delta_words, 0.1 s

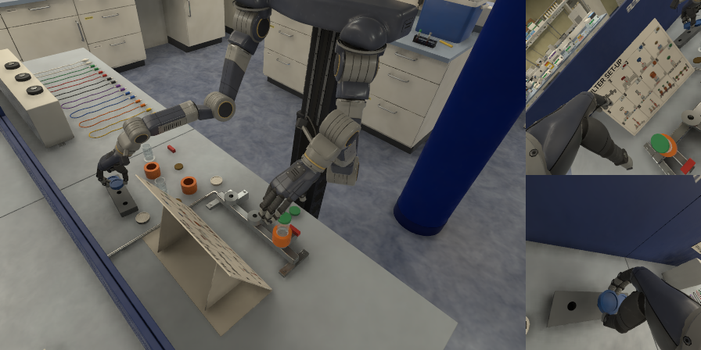R -485 818 815, 0 100 1, -99 0 -12, 40, tips 14 18 124, 24 73 125, 7 73 125, -10 42 57, -22 42 51. L 78 602 537, 0 100 0, 88 0 48, 96, tips 15 12 123, 21 -106 124, 4 -106 125, -13 -107 122, -28 -104 102. Base. Camera 895, 3 68 73, 100 -4 0

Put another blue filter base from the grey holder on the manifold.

R right 23 up 40 near 6 ccw 7 close 15t501515498i499492498m500494498r500502499l501499500 L right 0 tipaway 0 B500500500
